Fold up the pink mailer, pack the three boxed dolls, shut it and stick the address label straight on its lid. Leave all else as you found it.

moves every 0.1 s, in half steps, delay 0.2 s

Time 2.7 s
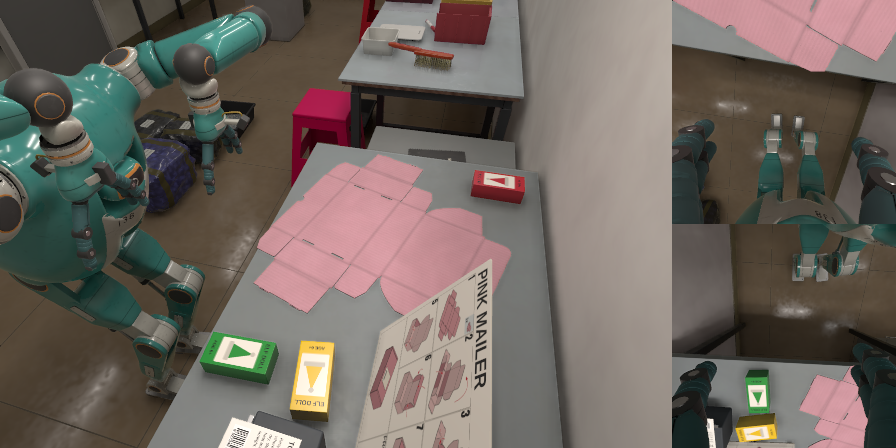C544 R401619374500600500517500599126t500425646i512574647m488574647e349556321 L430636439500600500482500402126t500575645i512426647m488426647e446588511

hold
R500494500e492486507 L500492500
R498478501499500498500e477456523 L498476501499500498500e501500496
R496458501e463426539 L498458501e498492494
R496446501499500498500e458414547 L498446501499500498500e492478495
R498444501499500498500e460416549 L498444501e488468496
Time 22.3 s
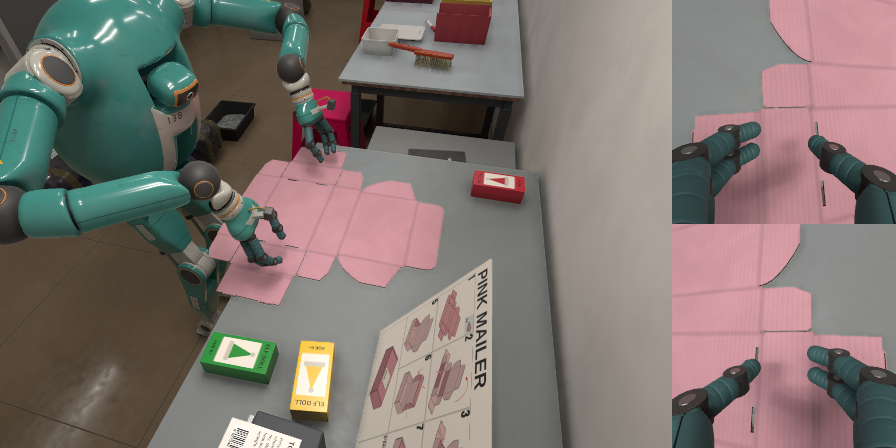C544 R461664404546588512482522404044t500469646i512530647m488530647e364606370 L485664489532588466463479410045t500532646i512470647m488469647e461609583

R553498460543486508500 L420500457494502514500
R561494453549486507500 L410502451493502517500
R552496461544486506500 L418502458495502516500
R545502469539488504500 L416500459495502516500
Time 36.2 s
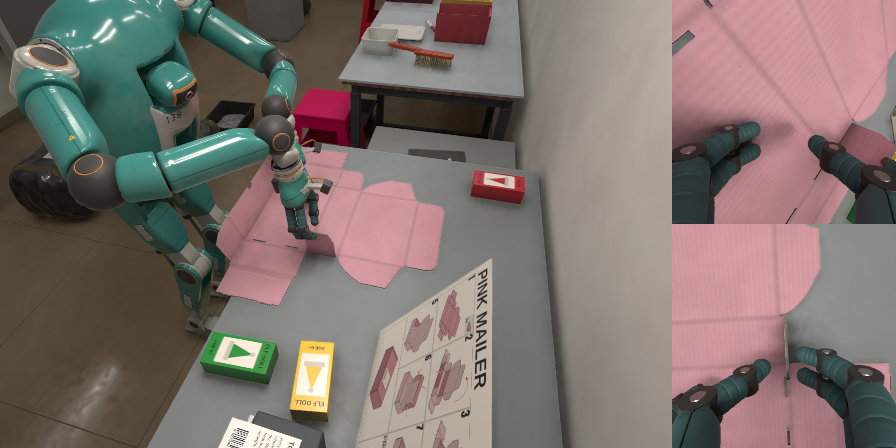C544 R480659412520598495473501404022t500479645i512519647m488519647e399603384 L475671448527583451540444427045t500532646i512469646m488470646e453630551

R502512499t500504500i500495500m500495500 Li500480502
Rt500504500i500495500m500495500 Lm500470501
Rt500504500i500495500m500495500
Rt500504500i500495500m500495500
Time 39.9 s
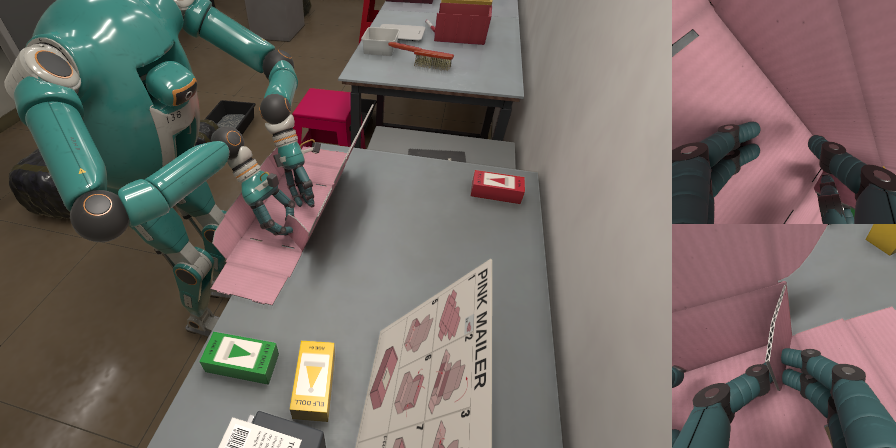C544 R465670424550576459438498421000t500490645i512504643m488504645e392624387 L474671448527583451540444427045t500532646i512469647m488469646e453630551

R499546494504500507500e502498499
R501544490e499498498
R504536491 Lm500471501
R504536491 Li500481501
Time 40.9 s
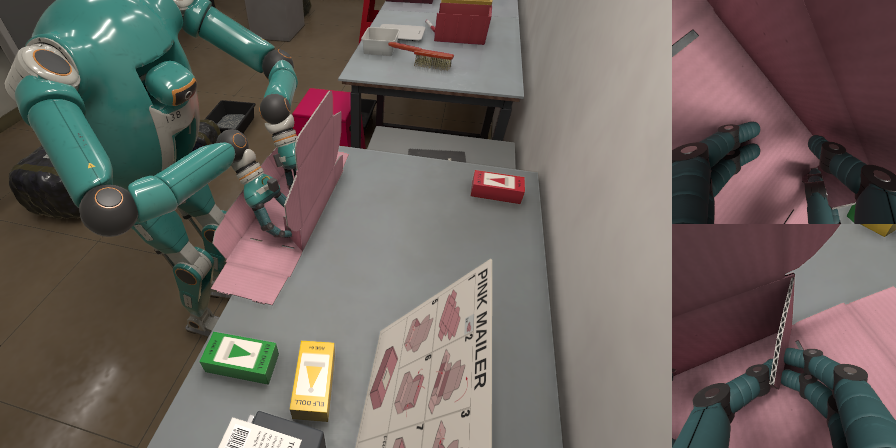C544 R464674425549577458436499423000t500490644i512506644m488503644e393623388 L474671448526583451539444427047t500532646i512468647m488468647e453630550

L526488573500514504500i500507499m500490499
L533498603499518507500i500515499m500508500
L537504619500518509500i500515499m500522499
L537504619500518509500m500522499
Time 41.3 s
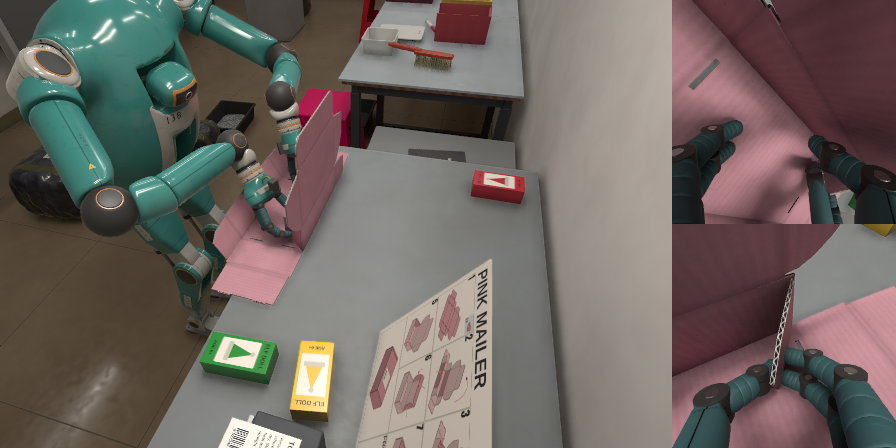C544 R464674425549577458436499423000t500490644i512506644m488503644e394623388 L476666456522584450536445424066t500532646i512454648m488444648e456627559

L537506619500518509500m500516498
L538508616502518508500
L548510597502514508500
L559514571501510506500
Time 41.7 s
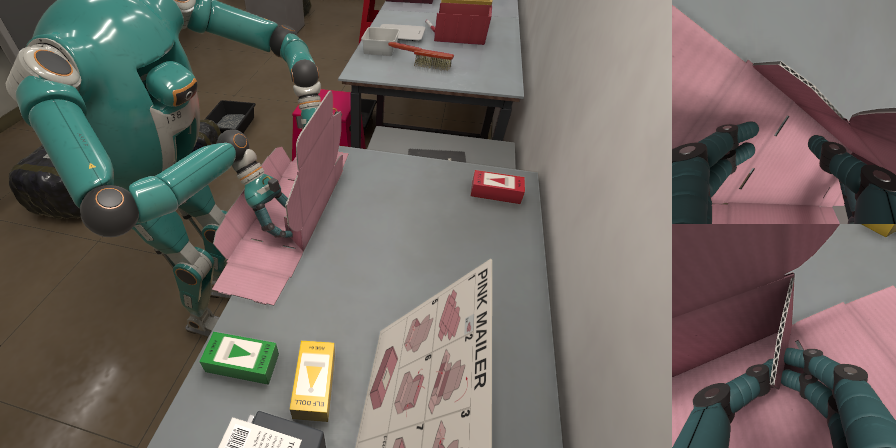C544 R464674425549577458436499423000t500490644i512506644m488503644e394622388 L483666483510584447528447420048t500532646i512468647m488466647e455623584

L565518533502506504500
L564520500
L541516467
L511512449500500500500
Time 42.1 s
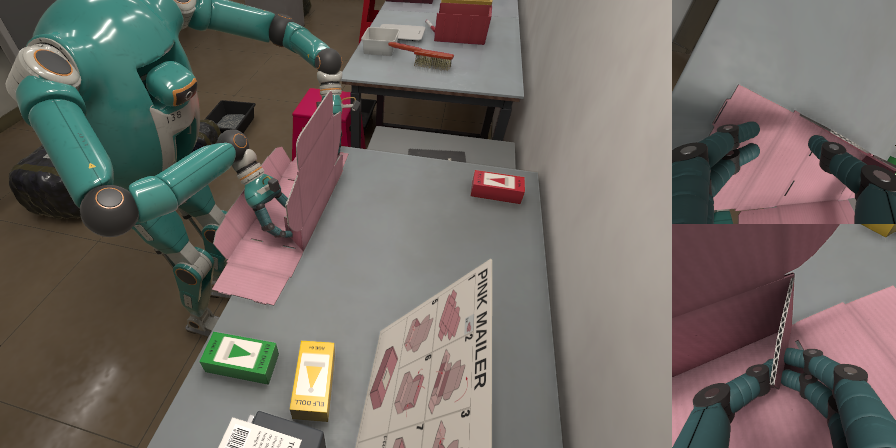C544 R464674425549577458436499423000t500490644i512506644m488503644e393622388 L495668498502585447523448418046t500532646i512469647m488469646e454619590

L480508459500502496500
L455508479501506488500
L441506491498510480500
L434504488496512472500
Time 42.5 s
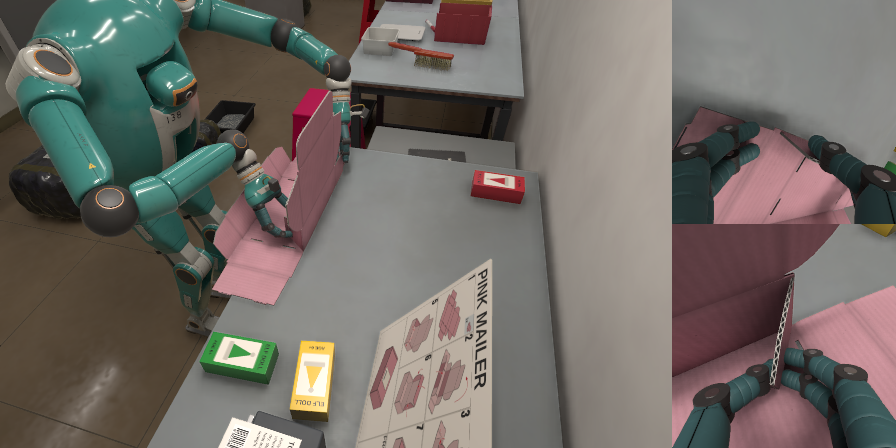C544 R464674425549577458436499423000t500490644i512506644m488503644e394622388 L495670490504585447521448417046t500532646i512469647m488469646e455621586

L436504471502520462500
L446502454508524455500t500499500
L465500439511522453500
L481500431513516457500
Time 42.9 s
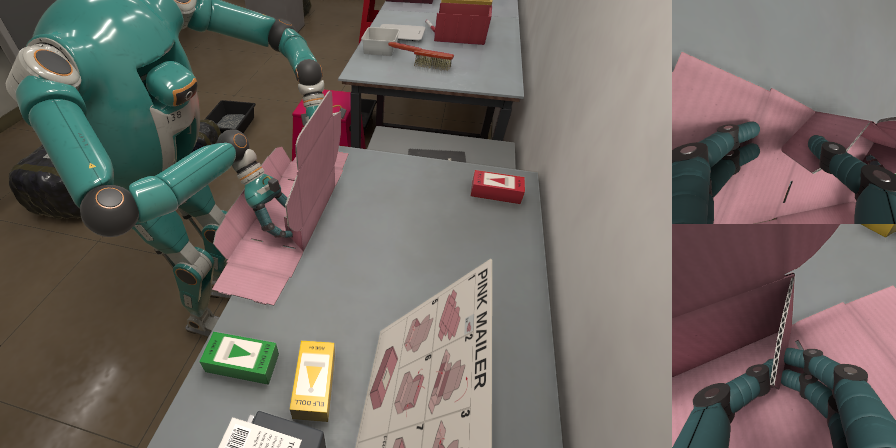C544 R464674425549577458436499423000t500490644i512506644m488503644e394622388 L482669487518582446497446416045t500532646i512469647m488469646e453624589

L500498428513502470500
L514500429513490482500t500501500
L521502446509486488500t500502500
L519504467505490493500
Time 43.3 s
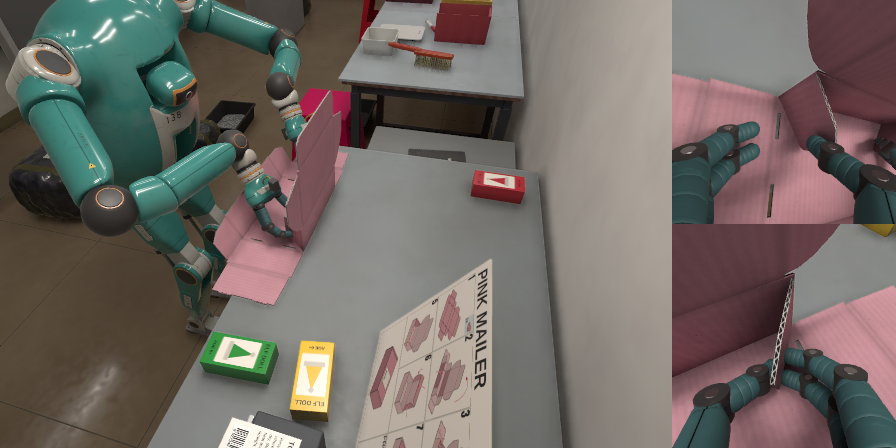C544 R464674425549577458436499423000t500490644i512506644m488503644e394622388 L478669474536579451478456413044t500530645i512469647m488469646e455626577

L514504483t500502500
L510504493502498499500
L507504496
L507504496
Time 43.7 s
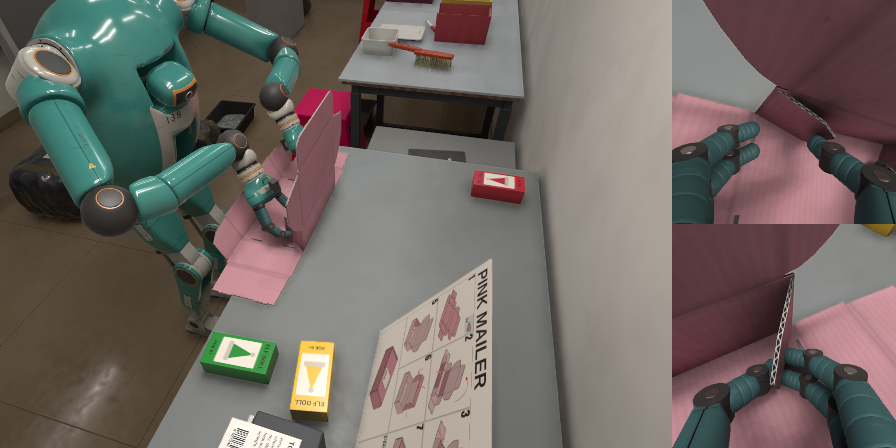C544 R464674425549577458436499423000t500490644i512506644m488503644e394622388 L481668466544579457482461410045t500531645i512469647m488469646e456627566

hold
L506504494
L506504494500498500500
L500502500499496503500
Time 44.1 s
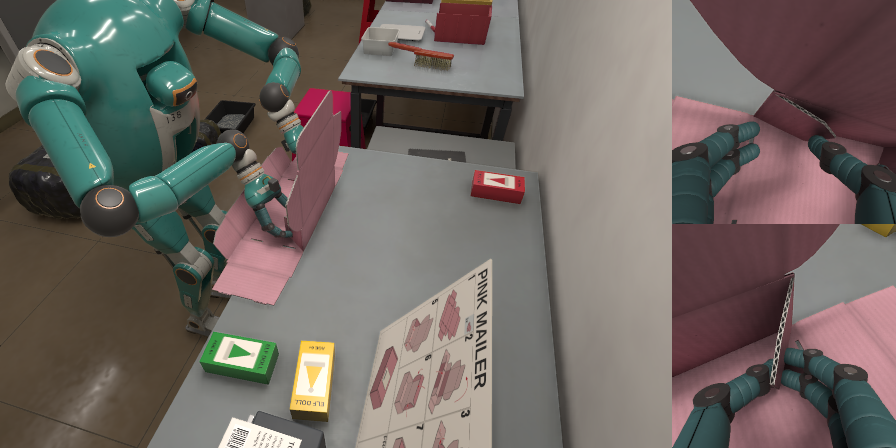C544 R464674425549577458436499423000t500490644i512506644m488503644e394622388 L482668466544579458482462409046t500532645i512469647m488469646e456627565

L472496520492490523500
L444492544484482543500
L438492563482476551500t500500501
L450494577483472552500
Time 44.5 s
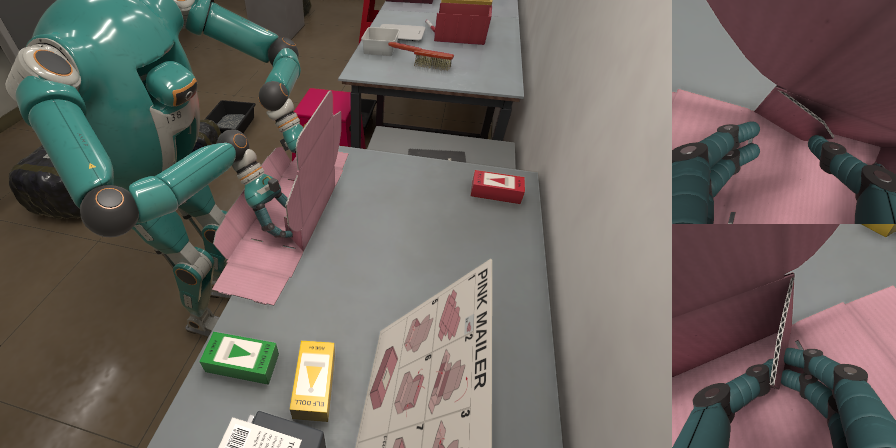C544 R464674425549577458436499423000t500490644i512506644m488503644e394622388 L479668467541581457488458410046t500532645i512469647m488469646e456628567

L473496597485470551500
L489500610488468550500t500499500
L486504601491472541500
L471508577494478531500
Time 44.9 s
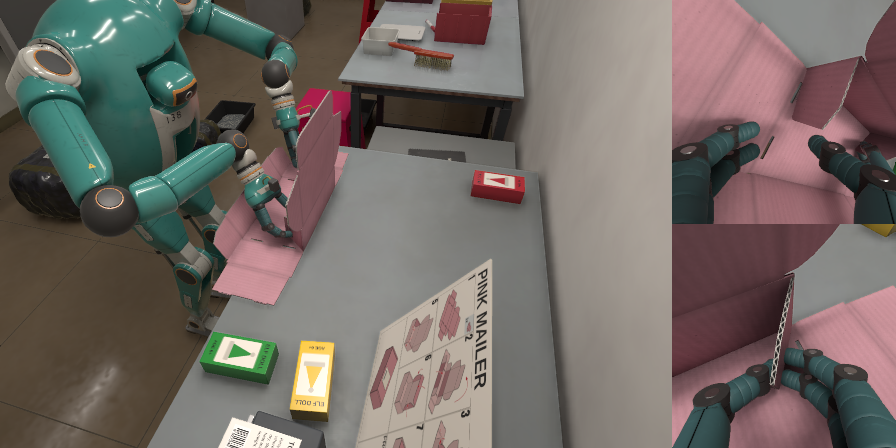C544 R464674425549577458436499423000t500490644i512506644m488503644e394622388 L468666488516586452528449419046t500532646i512469647m488469646e448631591

L453512539498486517500
L442514502499496507500
L452520469
L475518450
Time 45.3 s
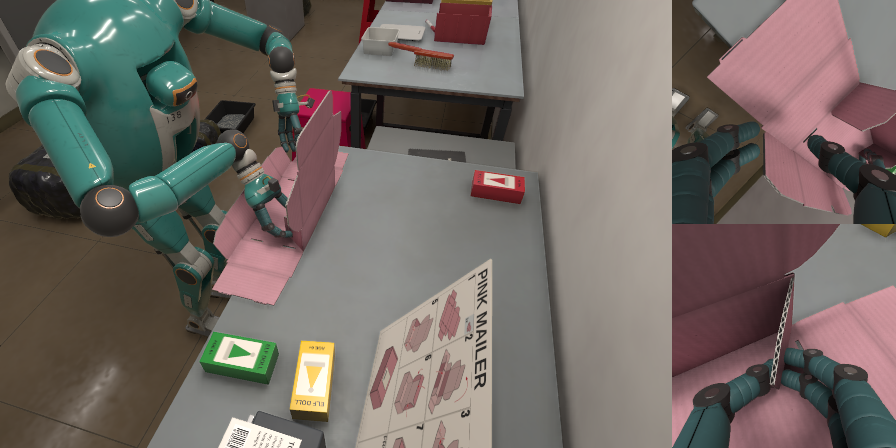C544 R464674425549577458436499423000t500490644i512506644m488503644e393622388 L459667502507586449548453426045t500531646i512469647m488469646e440632602

L506502449503508496500
L531486456502520492500
L542476457503532485500
L544472451503542480500
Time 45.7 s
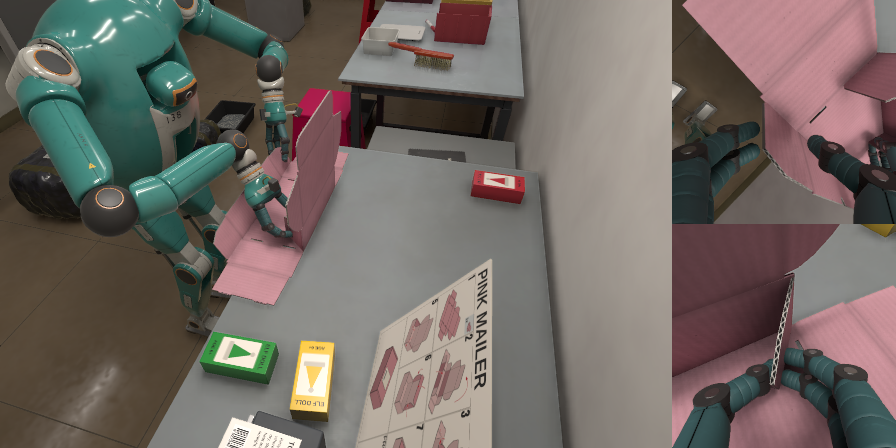C544 R464674425549577458436499423000t500490644i512506644m488503644e394622388 L454669494506586450546453425045t500531646i512469647m488469646e442635595

L534476441506546481500
L521484434508548482500i500503499
L506494431510548485500i500504499
L493504429511548487500
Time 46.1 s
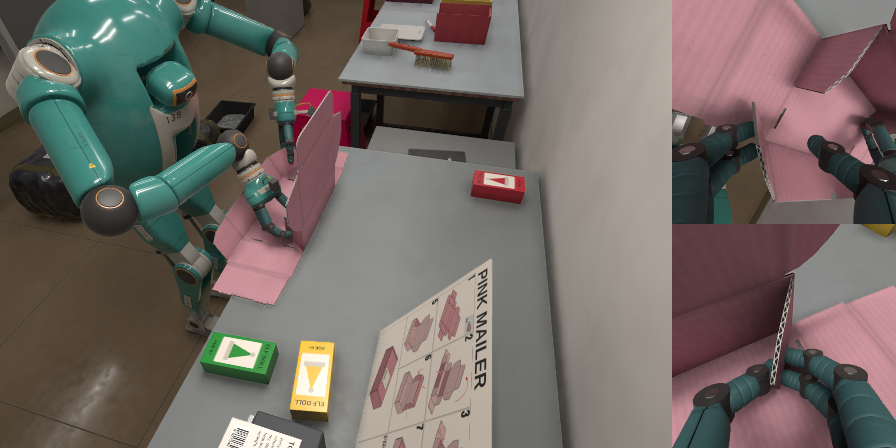C544 R465674425549577458436499423000t500490644i512506644m488503644e394622388 L462663482502587451511451413046t500531646i512467647m488469646e454627580

L481514431512544489500i500501500m500503500
L475520445511532492500i500499500
L501512493502502499500m500504500
L532498542490474507500
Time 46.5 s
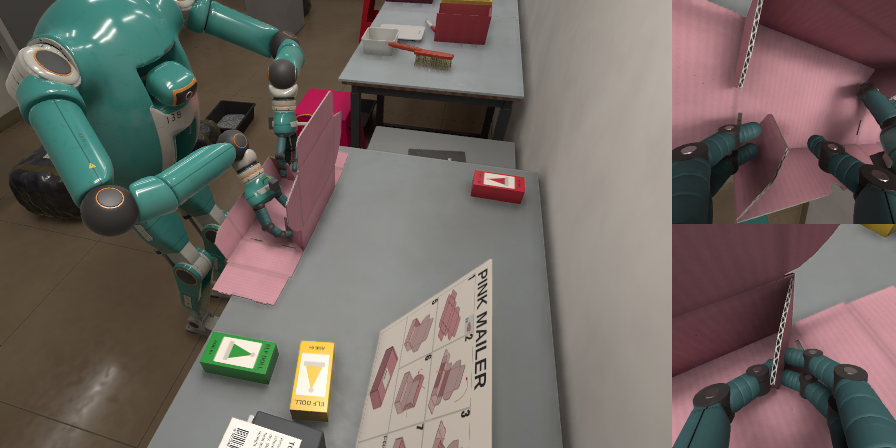C544 R465674425549577458436499423000t500490644i512506644m488503644e394622388 L459664468495591460476460412045t500531646i512470646m488468647e458623563

L537470564482470509500
L525446564480478509500
L513444566478480510500m500499500
L505458577477474512500
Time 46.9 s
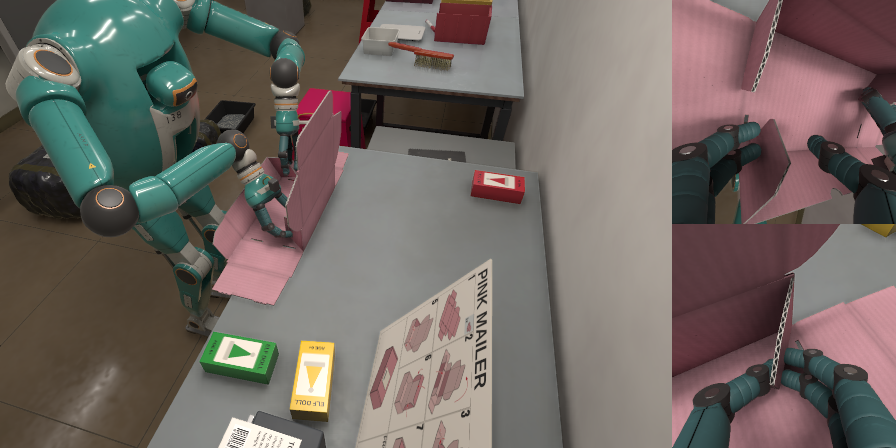C544 R465674425549577458436499423000t500490644i512506644m488503644e393622388 L463659476498588452490452413044t500531646i512469646m488471647e456624579

L498482590477464517500
L494498590480460518500e428518611
L495504555488474511500
L501504515496490505500
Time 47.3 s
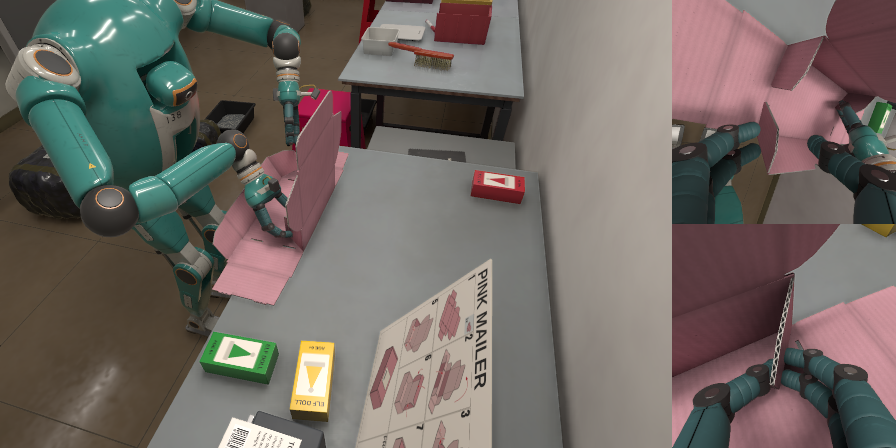C544 R465674425549577458436499423000t500490644i512506644m488503644e393622388 L463652494503578438514438423044t500531646i512469646m488470647e444626603

hold
hold
hold
hold
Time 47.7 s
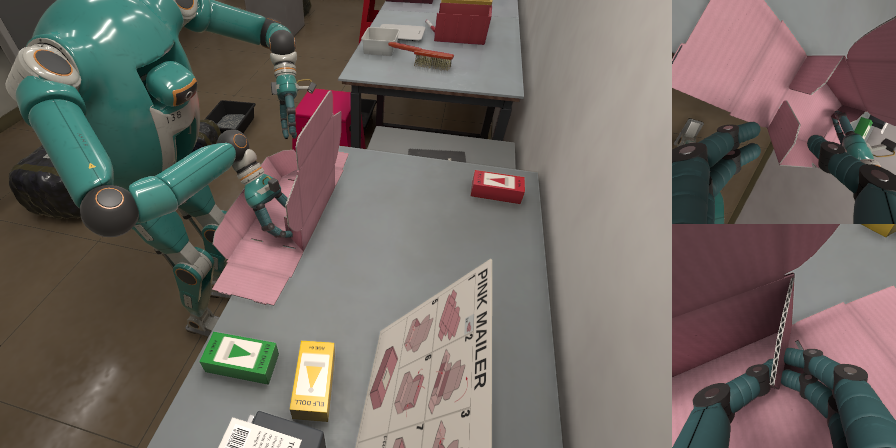C544 R465674425549577458436499423000t500490644i512506644m488503644e394622388 L462652498506576435523436427045t500531646i512469646m488470647e442626606

L504504495
L509504495
hold
hold
hold
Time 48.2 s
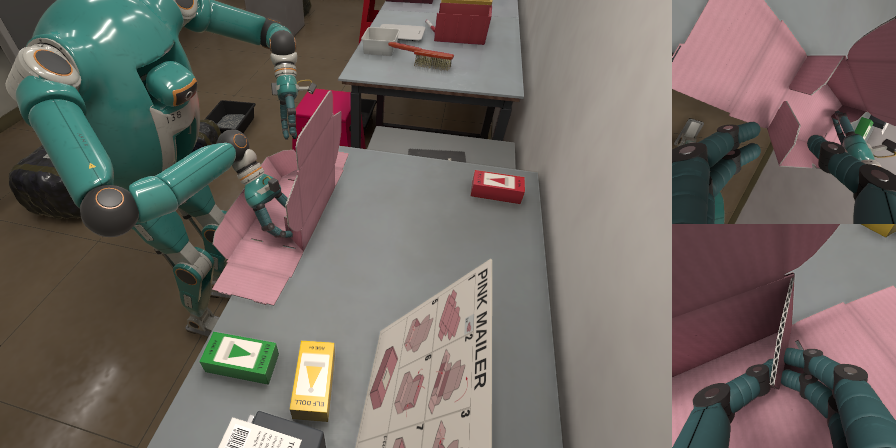C544 R465674425549577458436499423000t500490644i512506644m488503644e394622388 L463652498506576435523436427045t500531646i512469646m488470647e442626606

L499532539498482513500t500503499i500498500m500497500
L493560579495464521500
L491574580495464521500t500502500
L496576556497474515500
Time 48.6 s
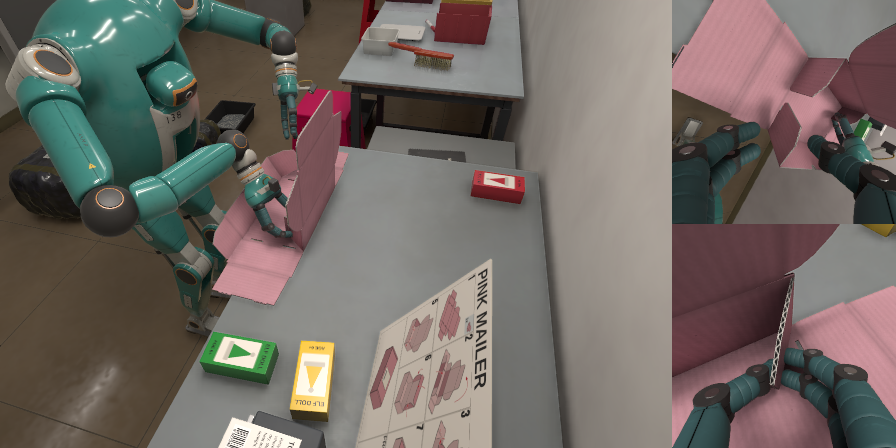C544 R465674425549577458436499423000t500490644i512506644m488503644e394622388 L462656504507576435533437430047t500533646i512469646m488469647e434628614

L503580530500486509500
L510582510
L527560490
L542530477500500500500
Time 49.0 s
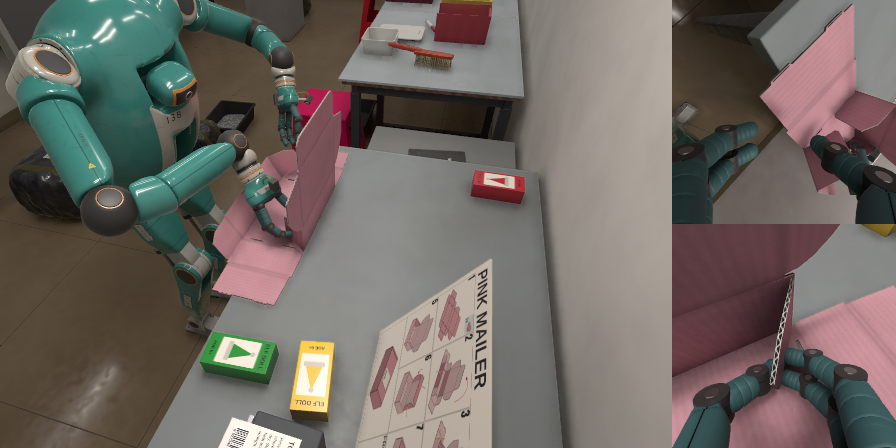C544 R465674425549577458436499423000t500490644i512506644m488503644e394622388 L461672515511575435550440438049t500534646i512468646m488467647e423632620

L550504471499502498500
L545488474499504498500
L530460479497512495500
L515438485494518489500
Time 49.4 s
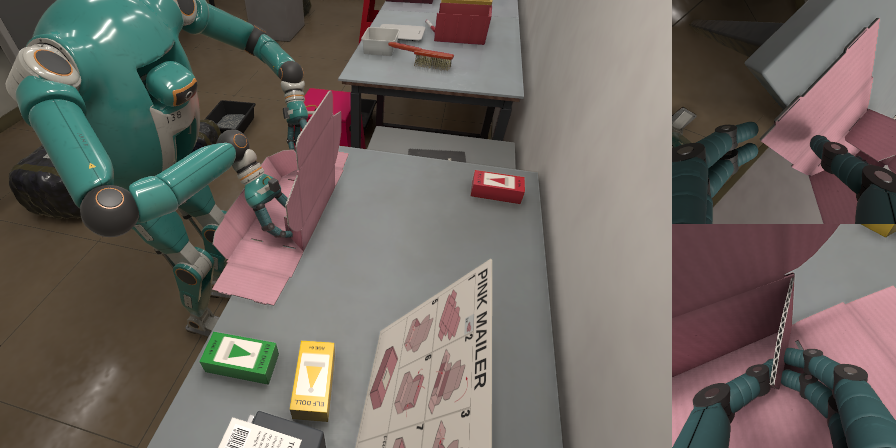C544 R465674425549577458436499423000t500490644i512506644m488503644e394622388 L469678511511575435549439438049t500534646i512468646m488467647e427635615

L513430482493524483500
L517430473496530480500m500501500
L520432462497532477500
L519438456498534476500m500503500
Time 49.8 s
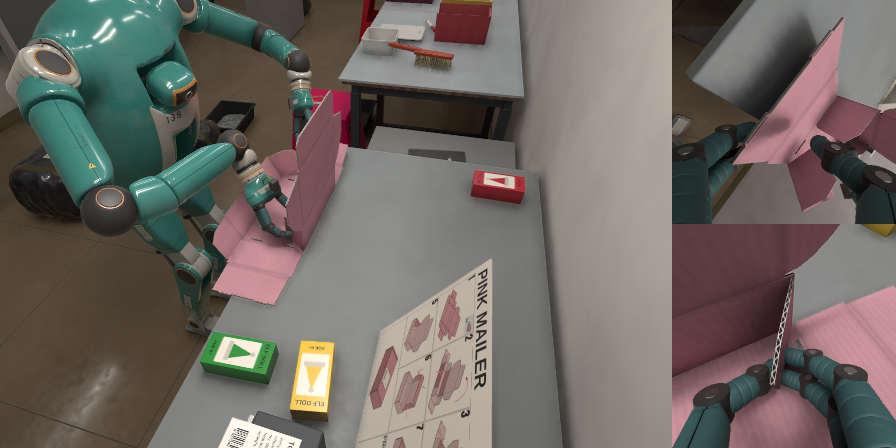C544 R465674425549577458436499423000t500490644i512506644m488503644e394622388 L473664507507571430532432434050t500534646i512468646m488465647e435629612

L516448446502530474500
L515456435508526473500m500504499
L513464427515522474500m500505499
L509470425521516475500
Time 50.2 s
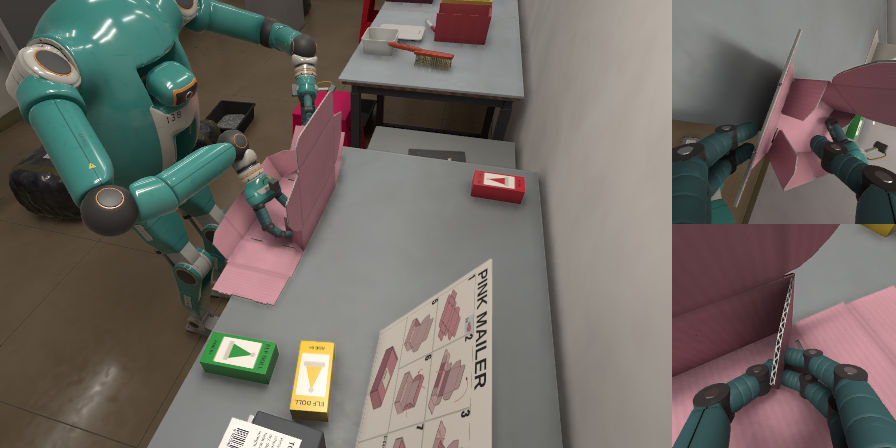C544 R465674425549577458436499423000t500490644i512506644m488503644e394622388 L476651497504570429502429430050t500534646i512468646m488465647e445625603

L497478422523512476500
L486486423524510478500m500504500
L482496425523506483500
L483504427520498491500
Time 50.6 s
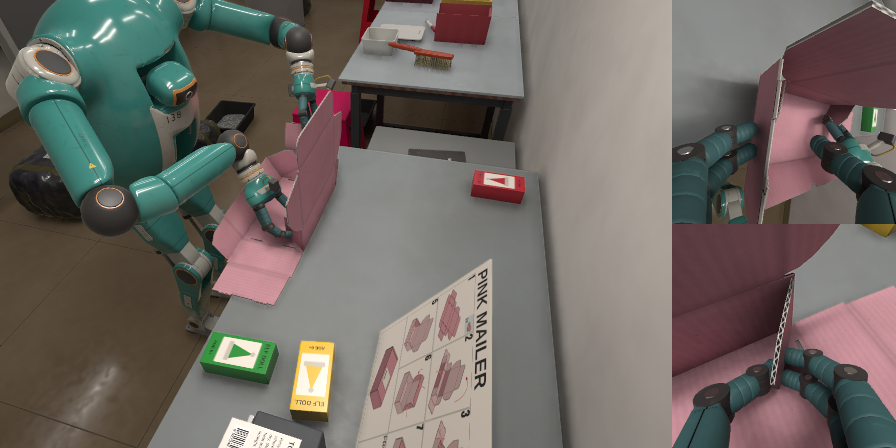C544 R465674425549577458436499423000t500490644i512506644m488503644e394622388 L475645481511579440481442421049t500534646i512468646m488467646e457619584

L489512433514482506500
L498516442509464520500m500501500
L504526448505456527500m500502500
L505536454504456525500
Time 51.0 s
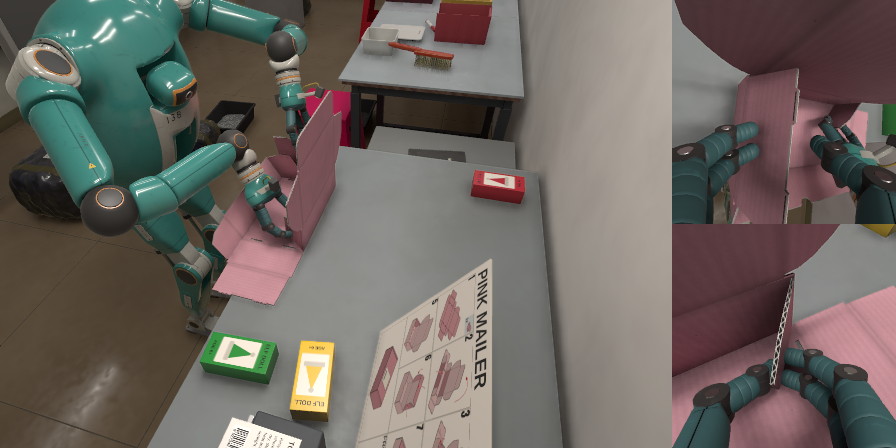C544 R465674425549577458436499423000t500490644i512506644m488503644e394622388 L472645469516586451482454413049t500534646i512468646m488467646e461616569

L505544468502462521500m500505500
L506546481502472517500m500505500
L506548490501484511500
L503542494
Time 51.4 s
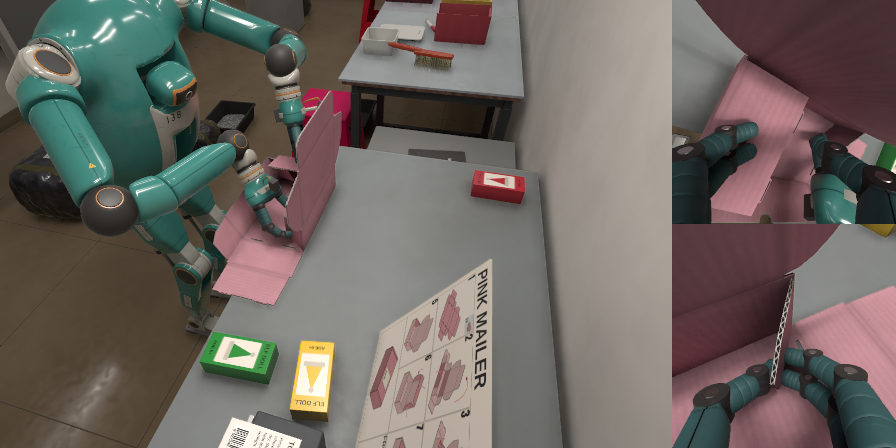C544 R465674425549577458436499423000t500490644i512506644m488503644e394622388 L473651460514591460519458411049t500534646i512468646m488469645e460619554

L504534495i500497502m500498502
Lm500496502
Li500493503m500494502
Lm500493503
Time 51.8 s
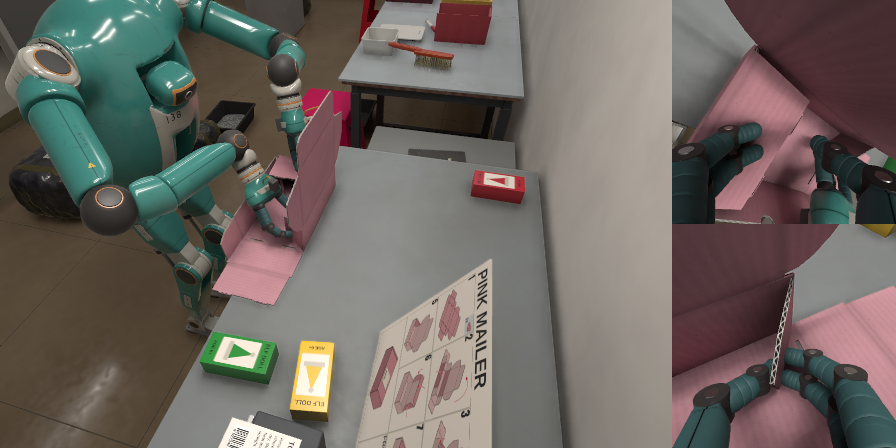C544 R465674425549577458436499423000t500490644i512506644m488503644e393622388 L473655460513592462524460412044t500534646i512472644m488473645e459620554

R501534493t500517491i500486495m500489495 L504524495i500491504m500491503
R501524493t500506498i500495499m500496499 L504530495i500490504m500490503
R501514493t500499500i500501500m500501500 L504534498i500490504m500489503
R501506493t500498500i500502500m500502500 L504536498i500489504
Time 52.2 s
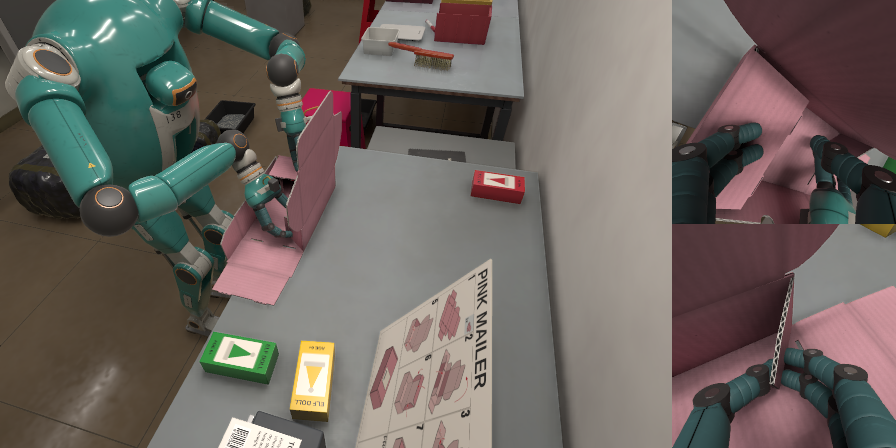C544 R465674425549577458436499423000t500490644i512506644m488503644e394622388 L473655460514592462524460412045t500534646i512471645m488472646e459620553

R499500494t500498499i500503500m500504500 Li500488504m500487503
R497496495t500497499i500504500m500505500 Li500487504m500486502
R495490498505498502500t500488500i500514501m500518501 Li500486504m500485502
R484474500525490500500t500482501i500520502m500523502 Li500485504m500484502
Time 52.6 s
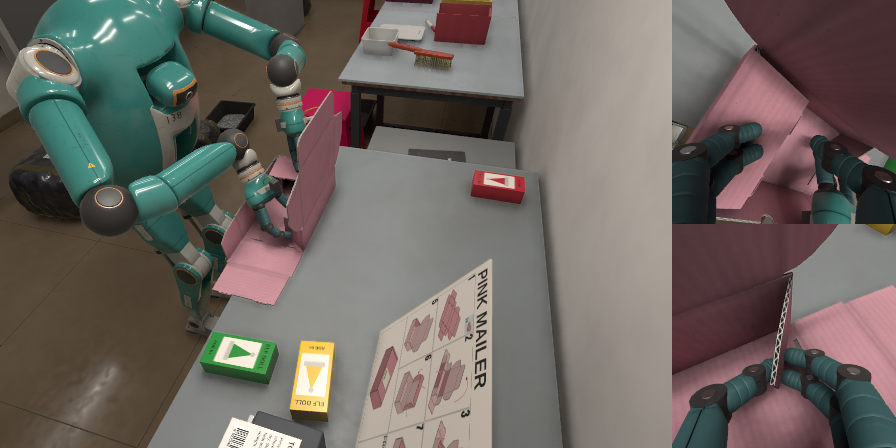C544 R464674424547578459436498423002t500487645i512508644m488505645e394622387 L473655459514592462524460412045t500534646i512471645m488473646e459620553

R474460498542484498500i500517502 Li500485504m500483502
R470452498551480498500i500511501m500511501 Li500484504m500482502
R470452498553480497500m500505500 Li500484504m500482502
R464450497554484498500 Li500484504m500482502
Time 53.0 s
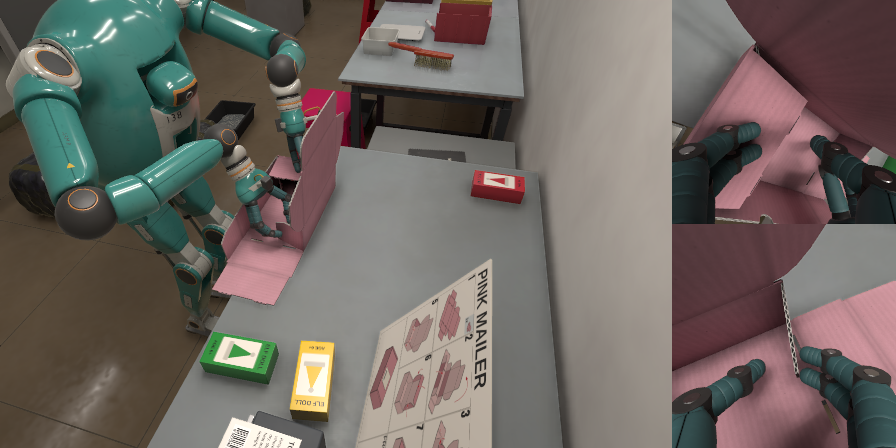C544 R460668425550583475441511420036t500471645i512525646m488525646e385616380 L473654459514592462524460412046t500534646i512470645m488471646e459620553

R456454494552492504500 Li500483504m500481502
R444458489547508511500m500501500
R434466483542522518500e423420483 Li500483504m500480502
R422470478541530526500 Li500483504m500480501
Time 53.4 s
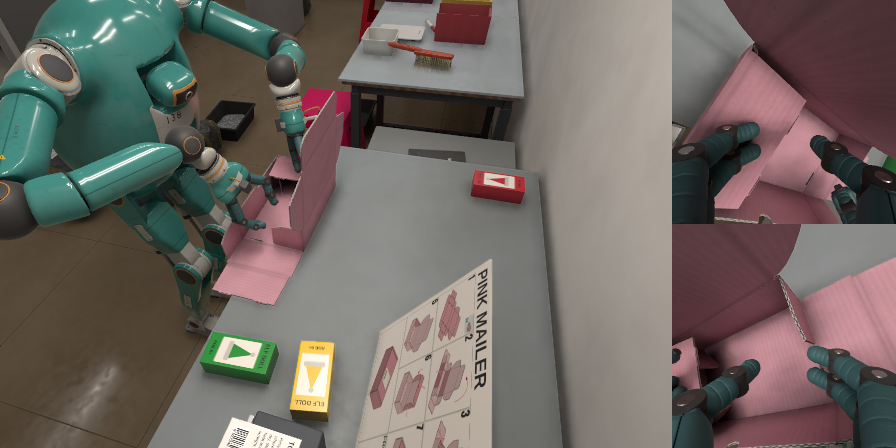C544 R451657425551585514450542424044t500468645i512530646m488530646e364602369 L473654459514591462524460412047t500534646i512469646m488470646e459620553

R421476477540532528500 Li500482504m500479501
R442500481531528524500
R467528486522522520500
R490560490515514515500 Li500482503m500480501
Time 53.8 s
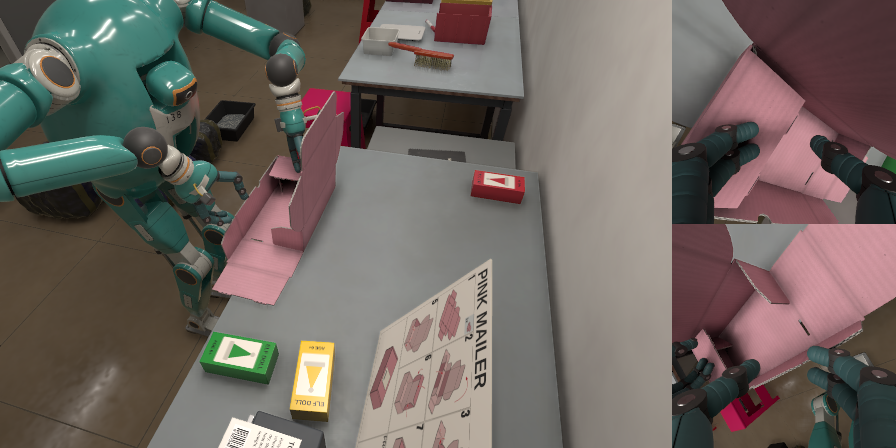C544 R432649421540586532427551455044t500468645i512530646m488530646e345580367 L473654459514591462524460412048t500534646i512468646m488468647e459619553

R509578491508508511500 Lm500479501
R519570485504504507500 Li500481503
R527552479501500502500
R542526477494482497500 Li500481503
